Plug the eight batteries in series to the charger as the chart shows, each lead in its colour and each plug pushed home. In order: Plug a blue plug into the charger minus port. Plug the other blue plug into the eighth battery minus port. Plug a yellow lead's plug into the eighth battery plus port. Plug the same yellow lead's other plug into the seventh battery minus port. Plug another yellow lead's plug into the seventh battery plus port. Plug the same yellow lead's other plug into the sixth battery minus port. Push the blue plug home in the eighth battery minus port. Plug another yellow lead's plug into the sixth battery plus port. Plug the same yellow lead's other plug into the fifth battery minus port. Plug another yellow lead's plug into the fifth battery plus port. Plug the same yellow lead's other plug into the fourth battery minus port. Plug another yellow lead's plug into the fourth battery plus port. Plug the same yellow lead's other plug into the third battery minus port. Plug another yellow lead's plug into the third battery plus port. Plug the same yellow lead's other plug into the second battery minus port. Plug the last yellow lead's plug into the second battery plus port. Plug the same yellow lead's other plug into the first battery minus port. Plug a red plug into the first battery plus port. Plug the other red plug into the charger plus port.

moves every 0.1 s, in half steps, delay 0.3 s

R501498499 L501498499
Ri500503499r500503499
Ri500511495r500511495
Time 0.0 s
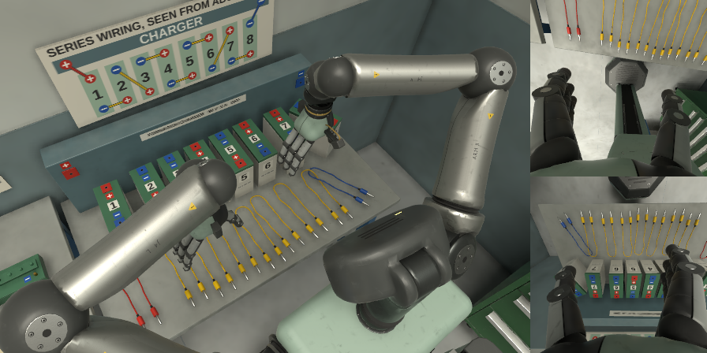C555 R530690404500600499420500440126t500425645i523574647m500574647r477574647e605617394 L472697345500600500581501559126t500576645i523426647m500426647r477426647e434623282

Ri500517491r500517491
Ri500519489r500519489
Ri500514491r500514491
Ri500512491r500512491
Ri500509493r500509493
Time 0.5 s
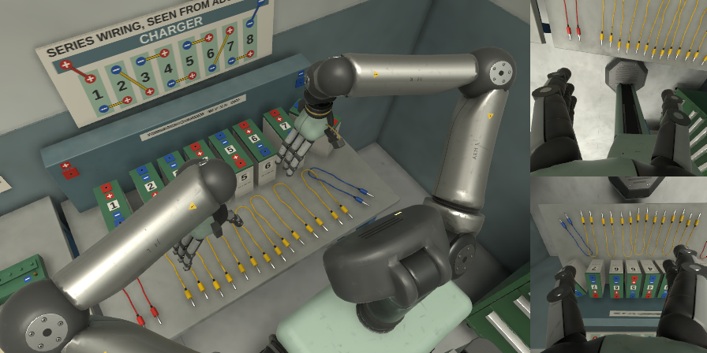C555 R530690404500600499420500440126t500425645i523585641m500574647r477585641e605617394 L472697346500600500581501559126t500576645i523426647m500426647r477426647e434623282

hold
Ri500504497r500504497
Li500498499r500498499
Li500490495r500490495
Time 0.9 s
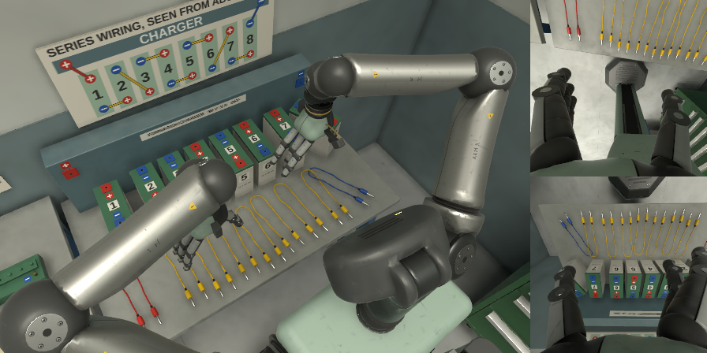C555 R530690404500600499420500440126t500424645i523600631m500574647r477600631e604617394 L472697346500600500581501559126t500576645i523426647m500426647r477426647e434623282

Li500486493r500486493
Li500480489r500480489
Li500484491r500484491
Li500487491r500487491
Li500491492r500491492
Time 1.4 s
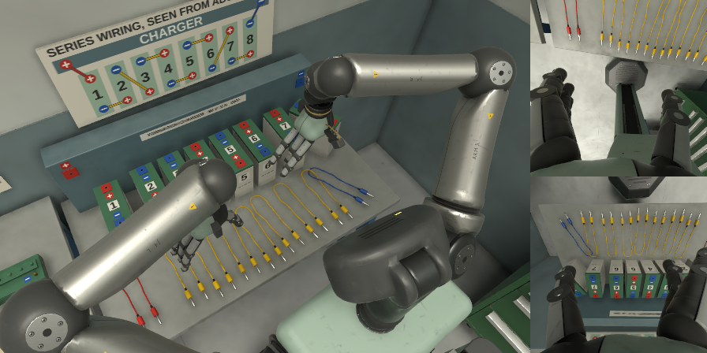C555 R530690404500600499420500440126t500424645i523603629m500574647r477603629e604617394 L472697346500600500581501559126t500576645i523419643m500426647r477419643e434623282

hold
hold
R501496496 L500496497
R501484496e496486502 L500486497i500499500r500499500e499486501
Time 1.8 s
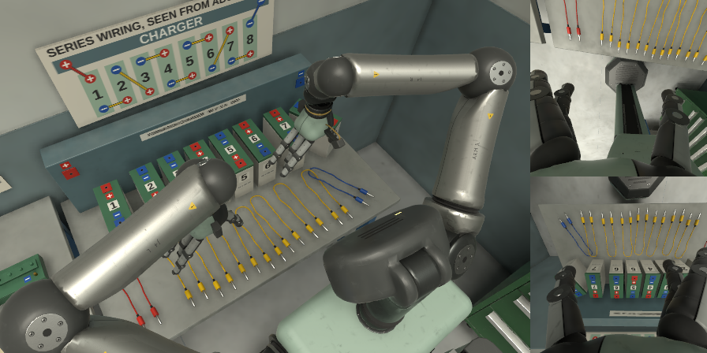C555 R530690404500600499420500440126t500424645i523603629m500574647r477603629e604617394 L472697346500600500581501559126t500576645i523401633m500426647r477401633e434623282

R501470499e496470502 L503470497e499472501
R501458499e496460502 L503458497e500460503
R503450497e496456499 L503450497e501456501
R500446497e496454496 L501446499e504454501
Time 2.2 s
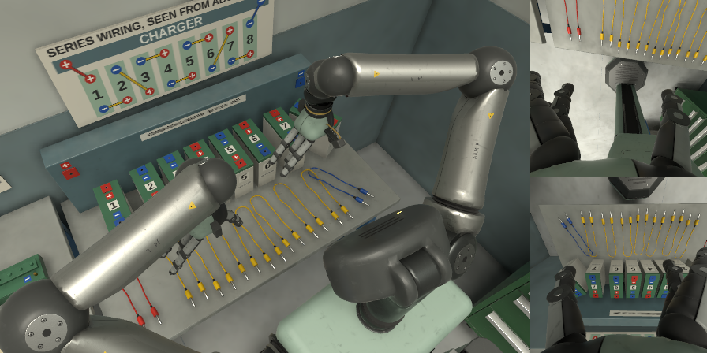C555 R531688403500600499420500440126t500424645i523603629m500574647r477603629e605616394 L471696346500600499581501559126t500576645i523397629m500426647r477397629e434622282

R500454497e496458499 L501454499e501458501
R501456499e496460502 L500458497e500460503
R501458499e496460502 L500458497e500460503
R500460497e496460502 L501458499e500460503
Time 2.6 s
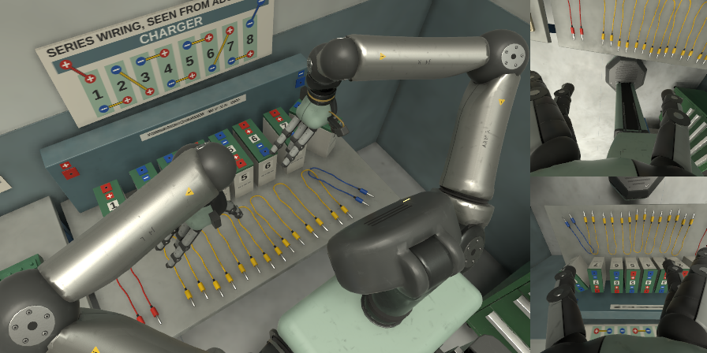C555 R531678404500600499420500440126t500424645i523603629m500574647r477603629e604607393 L472685346500600500581501559126t500576645i523397629m500426647r477397629e434612281

R500460497e496460502 L501460499e500460503
R501458499e496460502 L503460497e500460503
R501460499e499460501 L503460497e497462503
R501458499e497458500 L501458499e500460503
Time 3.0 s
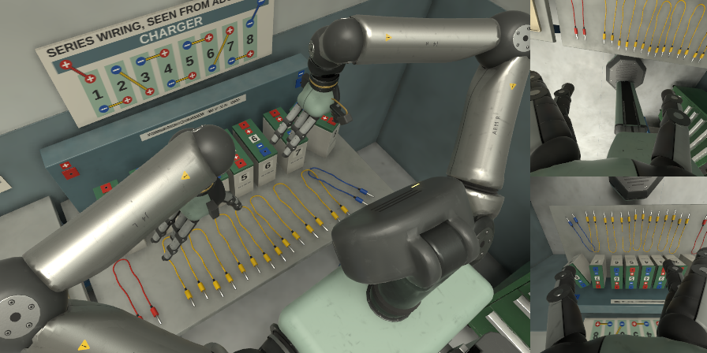C555 R530669404500600499420500440126t500424645i523603629m500574647r477603629e604598393 L471676346500600500581501559126t500576645i523397629m500426647r477397629e435603281

R501460499e497460503 L500460497e499460501
R501468496e499464507 L500470497e496464504
R501484496e497480506 L501486499e496480504
Le499494504
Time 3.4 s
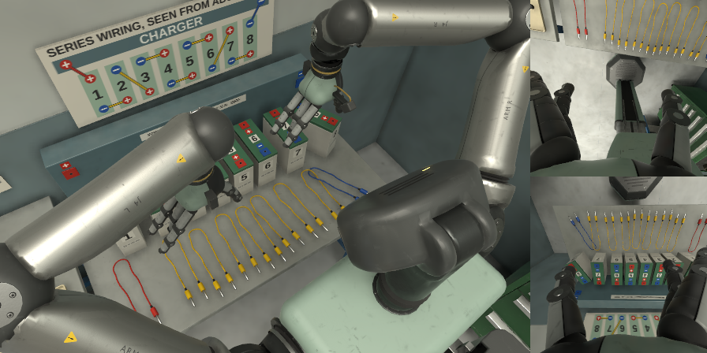C555 R530661404500600499420500440126t500424645i523603629m500574647r477603629e604589393 L472668346500600500581501559126t500576645i523397629m500426647r477397629e434594281

hold
hold
L501496496
hold
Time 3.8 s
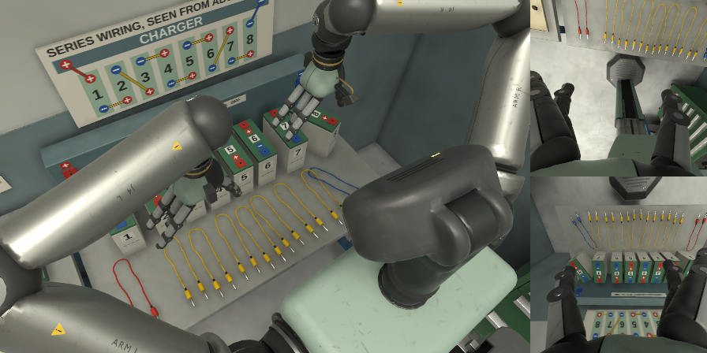C555 R530657404500600499420500440126t500424645i523603629m500574647r477603629e605584394 L472664346500600500581501559126t500576645i523397629m500426647r477397629e434589282

B500497500
B501490499
B502481498
B503473497
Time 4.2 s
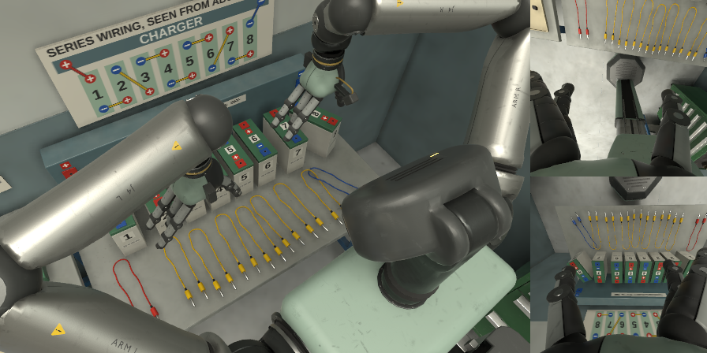C555 R530657404500600499420500440126t500424645i523603629m500574647r477603629e605584394 L472664345500600500581501559126t500576645i523397629m500426647r477397629e434589282

B504465496
B505457494
B505450494
B506444494
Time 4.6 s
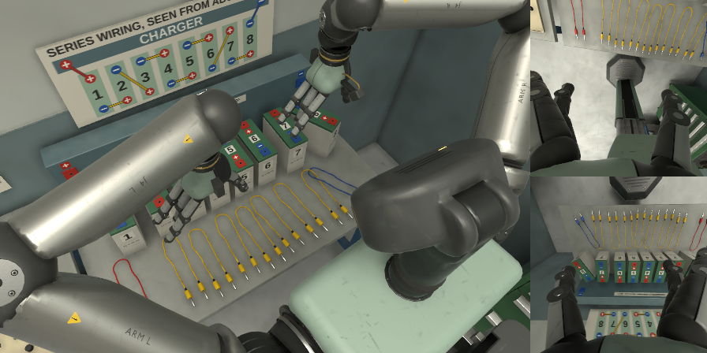C555 R537656409501600499419500441126t500424645i523603629m500574647r477603629e614584401 L478664352500600500581500559126t500576645i523397629m500426647r477397629e442589291

B506440493
B506436492
B507434492
B507433492
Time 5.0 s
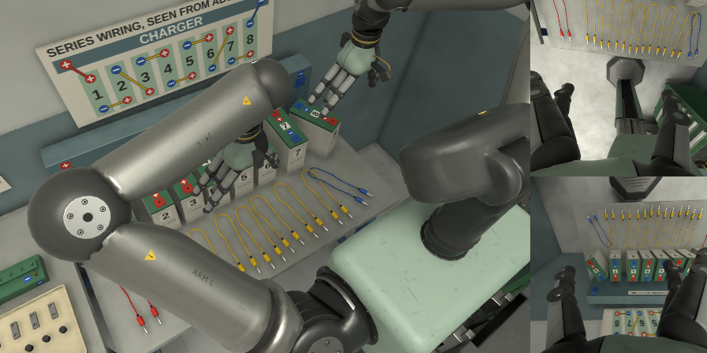C555 R554657423500600499418500442126t500424645i523603629m500574647r477603629e628584412 L494664366500600500582500557126t500576645i523397629m500426647r477397629e455589303

B507433492
B507434492
B507436492
B506440493
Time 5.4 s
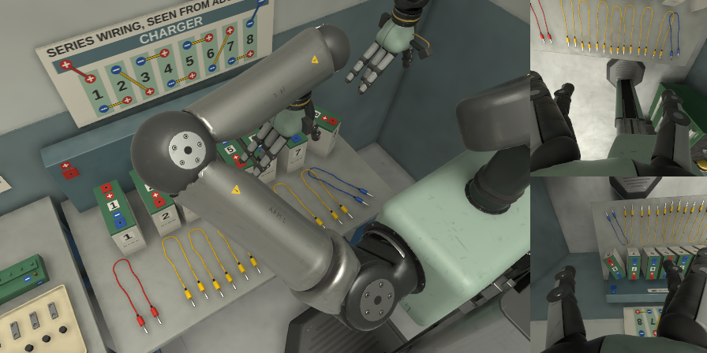C555 R579657442500600499417500444126t500424645i523603629m500574647r477603629e652584429 L517664387500600500583501555126t500576645i523397629m500426647r477397629e477589325

B505445494
B505450494
B505457495
B504465496
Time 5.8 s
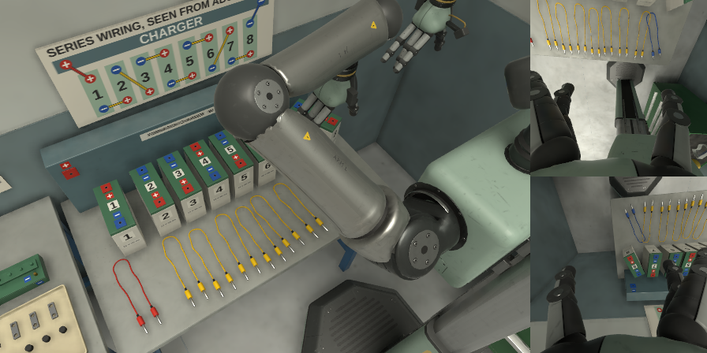C555 R603657461500600499416499446126t500424645i523603629m500574647r477603629e676584445 L541664407499600499585501553126t500576645i523397629m500426647r477397629e498589345

B503472497
B502480497
B501490499
hold
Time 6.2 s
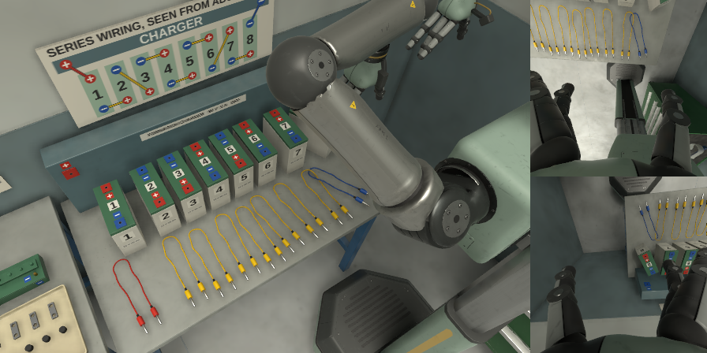C555 R621657473500600499415499447126t500424645i523603629m500574647r477603629e693584456 L557664420499600499585501552126t500576645i523397629m500426647r477397629e513589359

hold
hold
hold
hold
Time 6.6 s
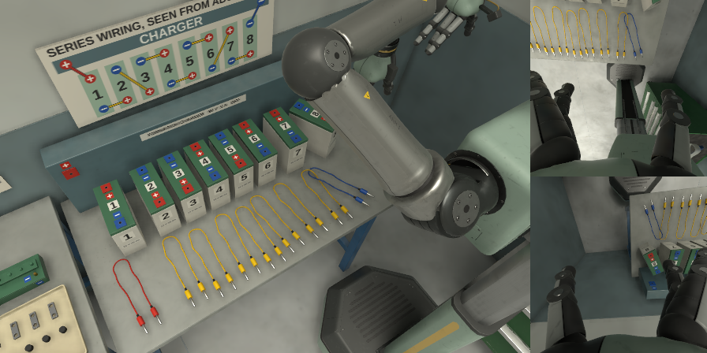C555 R625657476500600499415499448126t500424645i523603629m500574647r477603629e698584460 L562664424499600499586501552126t500576645i523397629m500426647r477397629e518590363

hold
hold
hold
hold
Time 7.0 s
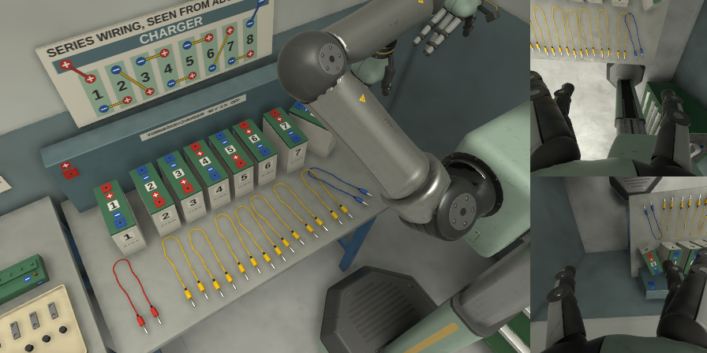C555 R624656476500600499415500448126t500424645i523603629m500574647r477603629e698584459 L561664423500600500586500552126t500576645i523397629m500426647r477397629e518589363

hold
L501500499
L504500498500498500500
L507502501500498497500
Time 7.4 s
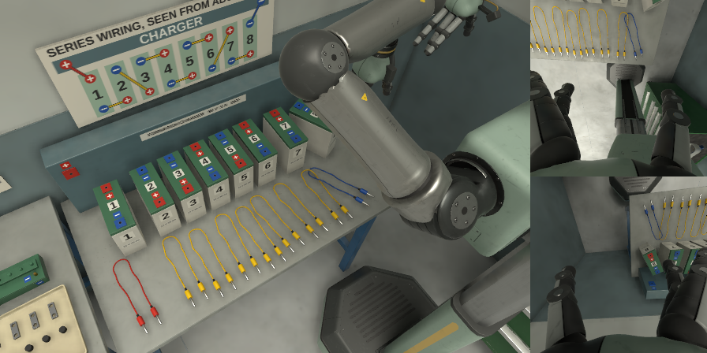C555 R625656476500600499415500448126t500424645i523603629m500574647r477603629e698584459 L561664423500600500586501552126t500576645i523397629m500426647r477397629e518589363

L509506502500496494500
L511508502500494494500
L513510504500492494500e488520516
L517512505500490492500e485526519
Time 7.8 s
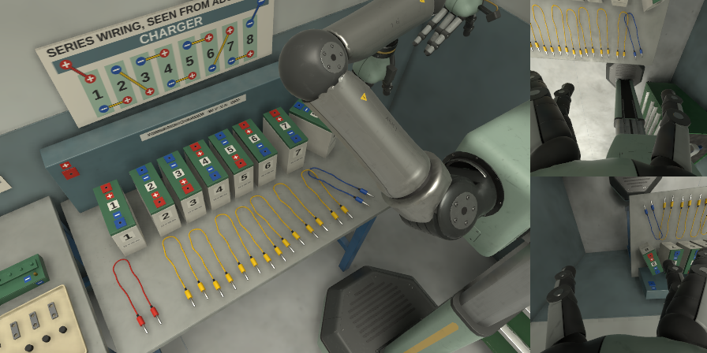C555 R625656476500600499415500448126t500424645i523603629m500574647r477603629e698584459 L562664423500600499585500553126t500576645i523397629m500426647r477397629e518590363

L519514506500488489500e485528519
L520516508500488489500e485530519
L524518509498486487500e484534520
L527518509497484486500e482538522
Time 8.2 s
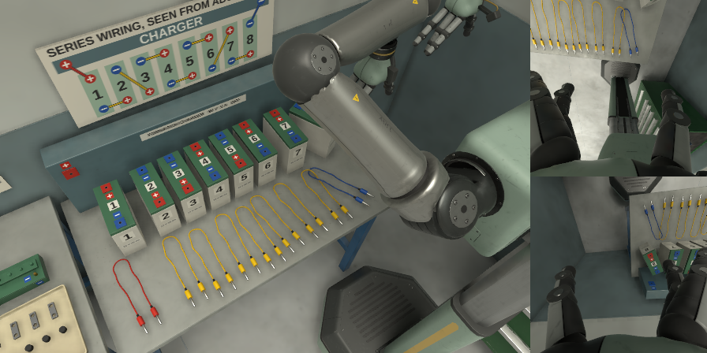C555 R625656476500600499415500448126t500424645i523603629m500574647r477603629e698584459 L564667425505600499582496557126t500576645i523397629m500426647r477397629e515594366

L529518507497482483500e482542522
L530520509495480482500e480548522
L532520510495478482500e480552522
L533518511494476480500e481554521
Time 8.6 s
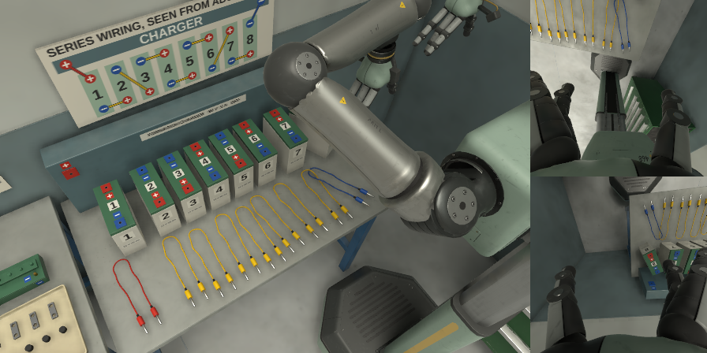C555 R625657476500600499415500448126t500424645i523603629m500574647r477603629e698584459 L570670427515599499574490566126t500576645i523397629m500426647r477397629e512600370

L534518510491472478500e481558518
L533518511489470476500e479564516
L533518511489470476500e481570515
L533518511488468475500e483572512
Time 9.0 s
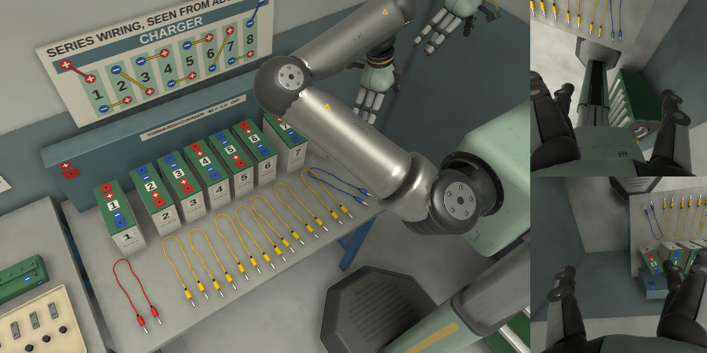C555 R625657476500600499415500448126t500424645i523603629m500574647r477603629e698584459 L577675430528596498561484578126t500576645i523397629m500426647r477397629e508611374

L533516511483464474500e485574508
L529514513482462472500e489574503
L529514513479462473500e489582503
L525512515478462471500e491582498
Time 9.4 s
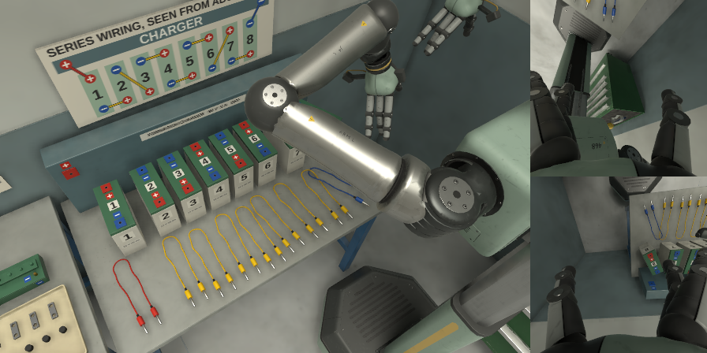C555 R625657476500600499415500448126t500424645i523603629m500574647r477603629e698584459 L585679433545589498538482591126t500576645i523397629m500426647r477397629e504625377

L522514515473460470500e490582493
L516514515471458470500e495586487
L512514517468456470500e499590483
L506514517466456469500e500586476
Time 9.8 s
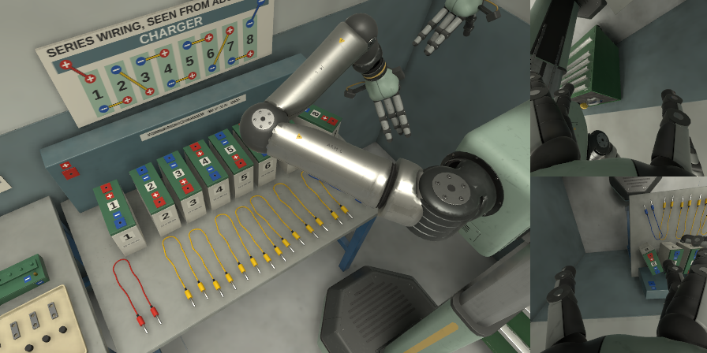C555 R625657476500600499415500448126t500424645i523603629m500574647r477603629e698584459 L592682437565576501503496600126t500576645i523397629m500426647r477397629e501646377

L501516517465456467500e503584470
L496518516462456468500e506582464
L492520517459456468500e510580463
L485524516456456468500e513576460
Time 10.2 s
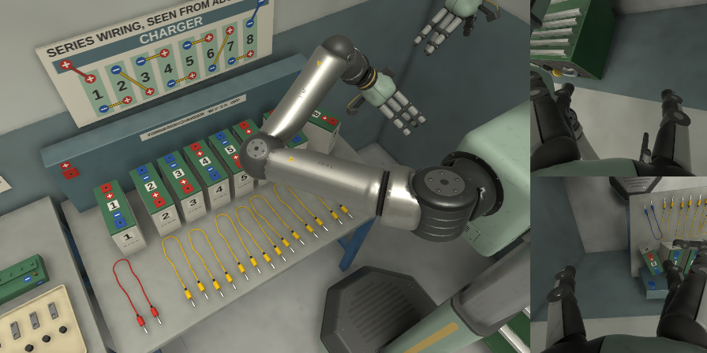C555 R625656476500600499415500448126t500424645i523603629m500574647r477603629e698584459 L594685440578563507476519595126t500576645i523397629m500426647r477397629e501660374

L479528516456456468500e514572453
L474532514453456468500e516568447
L471536511452456466500e519564447
L466542507452456466500e522560441
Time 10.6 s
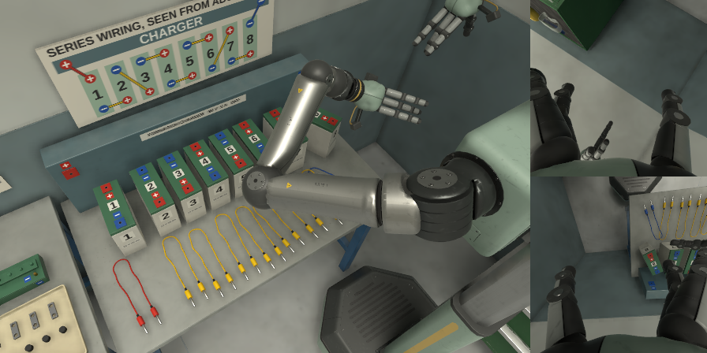C555 R625656476500600499415500448126t500424645i523603629m500574647r477603629e698584459 L592689445587545519455559568126t500576645i523397629m500426647r477397629e503681363

L461546504452458466500e523556440
L459548500452460466500e525548441
L456552497452460466500e526542440
L454556493451460468500e526536437
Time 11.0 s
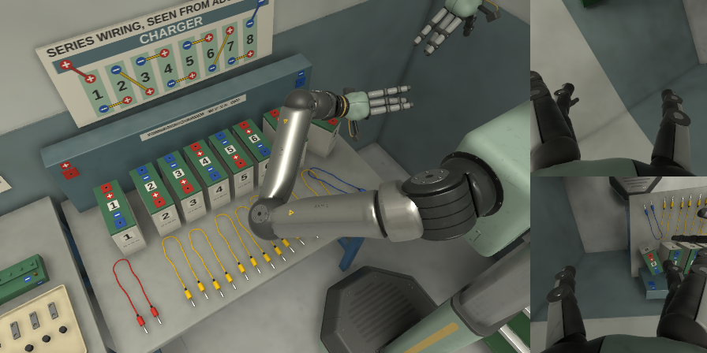C555 R625656476500600499415500448126t500424645i523603629m500574647r477603629e698584459 L586696448588534533456584531126t500576645i523397629m500426647r477397629e506692353

L453558486452460469500e526532437
L453560481455462469500e526526437
L452560478455462469500e527522438
L452562475455464469500e527516441
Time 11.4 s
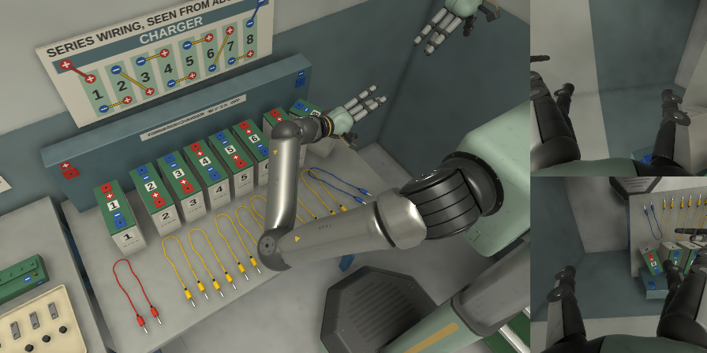C555 R625656476500600499415500448126t500424645i523603629m500574647r477603629e698584459 L576708448584527548477596486126t500576645i523397629m500426647r477397629e512701340

L454562471458466472500e526512442
L453562465459466473500e525508441
L456560462462466473500
L457558461464468475500
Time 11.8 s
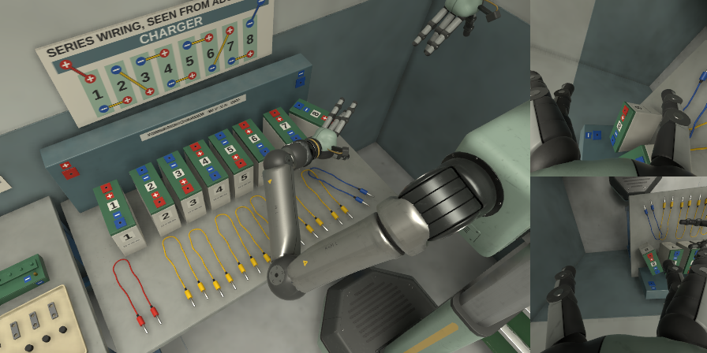C555 R625656476500600499415500448126t500424645i523603629m500574647r477603629e698584460 L565721444574528561508587451126t500576645i523397629m500426647r477397629e517706326

L460556458465468476500
L462552456467470477500
L463548455468472479500
L466544455471474481500
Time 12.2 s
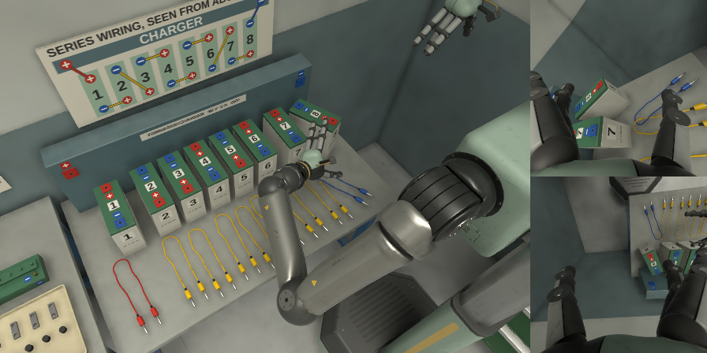C555 R625656476500600499415500448126t500424645i523603629m500574647r477603629e698584459 L555735437564533569538565434126t500576645i523397629m500426647r477397629e522706313

L470542456475474483500
L473538459477476484500
L476534458478478485500
L477532460480480487500
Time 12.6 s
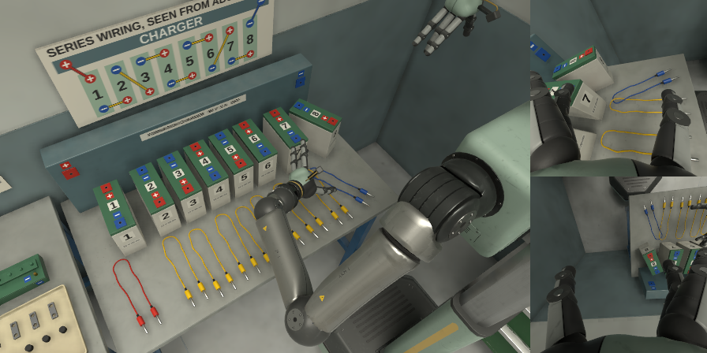C555 R625656476500600499415500448126t500424645i523603629m500574647r477603629e698584460 L546746427555540573562540432126t500576645i523397629m500426647r477397629e526704303

L480528465483484489500
L483522471484486491500
L486518474488486492500e504488481
L489514476490488493500
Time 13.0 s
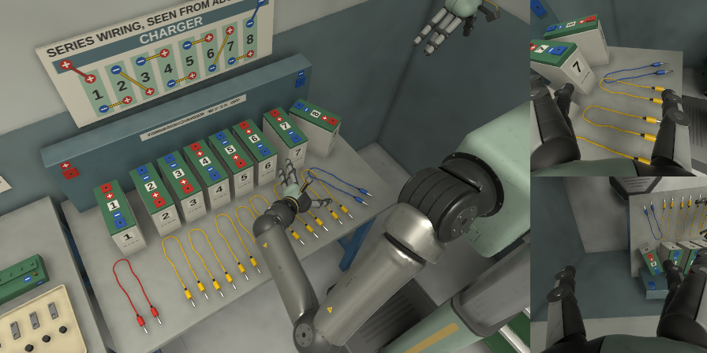C555 R625656476500600499415500448126t500424645i523603629m500574647r477603629e698584460 L540754418547547575576521439126t500576645i523397629m500426647r477397629e530703295

L492512479491492495500
L494508483493494496500
L497504489496496499500
hold
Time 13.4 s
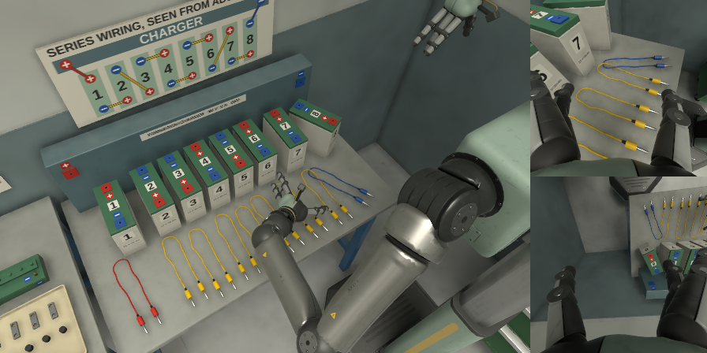C555 R624657476500600499415500448126t500424645i523603629m500574647r477603629e697584460 L536759413543551575583510446126t500576645i523397629m500426647r477397629e531700291

L501500499
hold
hold
hold
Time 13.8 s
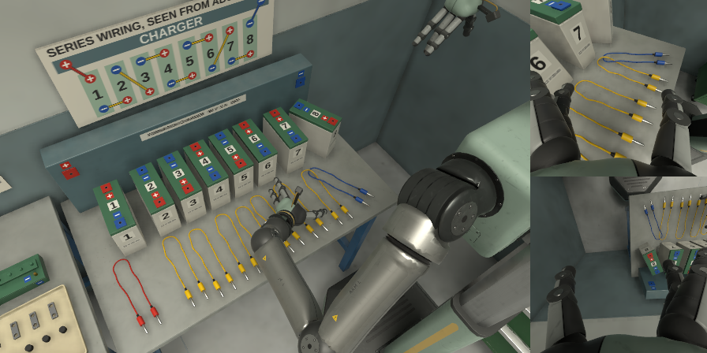C555 R624656476500600499415500448126t500424645i523603629m500574647r477603629e697584459 L535760410541553574585507448126t500576645i523397629m500426647r477397629e532700290

hold
L504498498
L506496497
L504496498
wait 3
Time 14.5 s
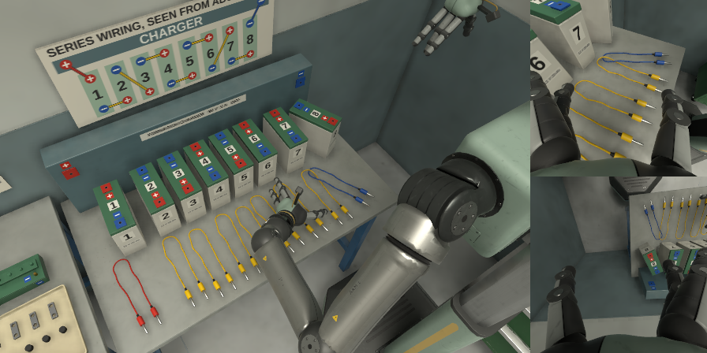C555 R624656476500600499415500448126t500424645i523603629m500574647r477603629e697584459 L535760410541553574585507448126t500576645i523397629m500426647r477397629e532700290

R495518493500498500500t500503500m500498500e496500502
R487542485500496500500t500506500m500494500e490506510
R479566478500494500500t500509500m500491500e485518525
R472580474500492503500t500510500m500490500e477528533
R468594470500492503500t500510500m500489500e468534538
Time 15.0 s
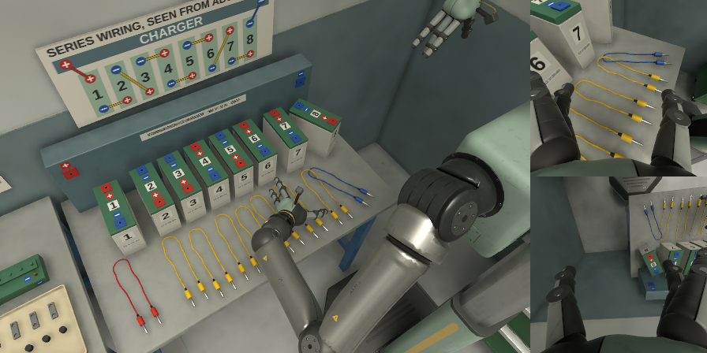C555 R623659475500600499415500447126t500426645i523603629m500572647r477603629e697584460 L535760410541553574585507448126t500576645i523397629m500426647r477397629e532699290

R465600467500490503500t500508500m500489500e458536537
R463602466499490501500t500507499m500489499e448538536
R463602463499490501500t500506499m500489499e440540535
R465600465500490503500t500506499m500489499e438542532
